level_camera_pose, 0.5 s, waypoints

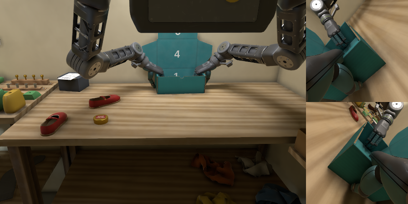R 253 378 1183, -6 98 20, -100 -6 -4, 6, tips 15 36 123, 20 56 124, 4 57 124, -13 57 122. L 18 378 1170, 5 98 20, -100 6 -4, 6, tips 14 -37 123, 20 -58 124, 4 -58 124, -12 -58 121. Base. Camera 397, 0 37 93, 100 0 0
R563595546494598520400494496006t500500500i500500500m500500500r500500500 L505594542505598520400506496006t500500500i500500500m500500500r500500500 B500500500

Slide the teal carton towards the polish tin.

R553595519493598520400493498000t503512496i500496498m500498499r500498499 L494595517507598520400507499000t502490497i500504499m500501499r500501499
